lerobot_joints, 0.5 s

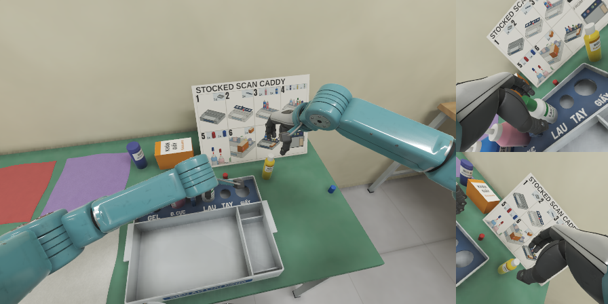R joints 65 38 -69 100 46 -66 40, 539 -143 203, 0 0 -100, 94 34 0, 54, tips 15 12 125, 22 82 125, 4 82 126. L joints 42 19 -66 105 8 -94 75, 453 63 119, 0 0 -100, -98 -17 0, 62, tips 15 -8 124, 21 -85 125, 4 -85 125. Torso joints 412. Base. Head 0 49. Camera 115 0 646, 66 0 -75, 0 -100 0
{"right_j1.pos": 64.6, "right_j2.pos": 38.5, "right_j3.pos": -68.7, "right_j4.pos": 99.5, "right_j5.pos": 45.8, "right_j6.pos": -66.1, "right_j7.pos": 39.6, "right_grip.pos": 57, "right_thumb_x.pos": 14.7, "right_thumb_y.pos": 12.2, "right_thumb_z.pos": 124.7, "right_index_x.pos": 21.6, "right_index_y.pos": 81.7, "right_index_z.pos": 125.4, "right_middle_x.pos": 4.1, "right_middle_y.pos": 81.7, "right_middle_z.pos": 125.8, "left_j1.pos": 42.4, "left_j2.pos": 18.9, "left_j3.pos": -65.9, "left_j4.pos": 105.3, "left_j5.pos": 7.5, "left_j6.pos": -94.4, "left_j7.pos": 74.7, "left_grip.pos": 65, "left_thumb_x.pos": 15.4, "left_thumb_y.pos": -8.3, "left_thumb_z.pos": 124.3, "left_index_x.pos": 21.1, "left_index_y.pos": -85.2, "left_index_z.pos": 125.3, "left_middle_x.pos": 3.9, "left_middle_y.pos": -85.2, "left_middle_z.pos": 125.1, "t1.pos": 412.5, "forward.pos": 0.0, "left.pos": 0.0, "turn_left.pos": 0.0, "pan.pos": 0.0, "tilt.pos": 48.8}

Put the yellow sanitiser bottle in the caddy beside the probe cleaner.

{"right_j1.pos": 64.7, "right_j2.pos": 38.4, "right_j3.pos": -68.7, "right_j4.pos": 99.5, "right_j5.pos": 45.8, "right_j6.pos": -66.2, "right_j7.pos": 39.6, "right_grip.pos": 57, "right_thumb_x.pos": 14.8, "right_thumb_y.pos": 12.6, "right_thumb_z.pos": 124.7, "right_index_x.pos": 21.6, "right_index_y.pos": 81.6, "right_index_z.pos": 125.4, "right_middle_x.pos": 4.1, "right_middle_y.pos": 81.2, "right_middle_z.pos": 125.8, "left_j1.pos": 49.9, "left_j2.pos": 20.3, "left_j3.pos": -58.7, "left_j4.pos": 112.8, "left_j5.pos": 16.5, "left_j6.pos": -105.1, "left_j7.pos": 69.9, "left_grip.pos": 67, "left_thumb_x.pos": 15.4, "left_thumb_y.pos": -7.4, "left_thumb_z.pos": 124.3, "left_index_x.pos": 21.0, "left_index_y.pos": -85.4, "left_index_z.pos": 125.3, "left_middle_x.pos": 3.9, "left_middle_y.pos": -86.7, "left_middle_z.pos": 125.1, "t1.pos": 412.1, "forward.pos": 0.0, "left.pos": 0.0, "turn_left.pos": 0.0, "pan.pos": -0.2, "tilt.pos": 48.7}
